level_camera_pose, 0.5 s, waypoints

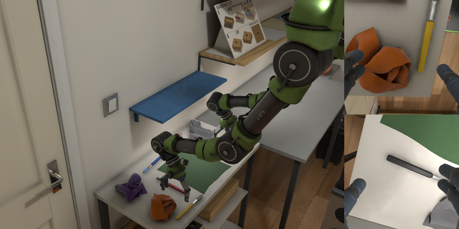R 293 995 1462, 0 100 -1, -99 0 13, 102, tips 0 -60 146, 12 59 147, -12 59 147. L 27 1005 1087, 0 100 0, 76 0 -64, 101, tips 0 59 145, 12 -59 147, -12 -59 147. Camera 1093, 1 50 87, 100 -1 0
R573749615500600499401500513102t500500500i500500500m500500500 L507751522500600500576500436101t500500500i500500500m500500500

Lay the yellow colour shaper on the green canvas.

R572749617500600500401500484088t500508500i500492500m500492500 L511753521500600500577500436084t500491500i500509500m500509500
